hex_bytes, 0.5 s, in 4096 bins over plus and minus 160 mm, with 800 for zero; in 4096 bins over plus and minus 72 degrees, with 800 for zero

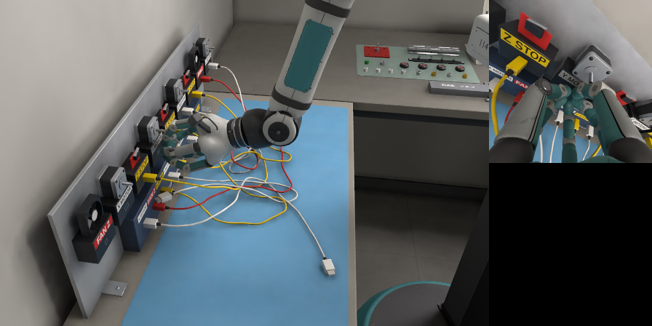R -165 541 794, -92 34 18, 28 28 92, 9, tips 0 -12 143, 11 0 142, 1 9 144, -12 10 145, -14 -3 145. Camera 688, -1 59 81, 100 1 0

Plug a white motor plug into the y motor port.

800801800800800800E6180091174C6A886C6EC7276C96D48E96D76DA9618776D3
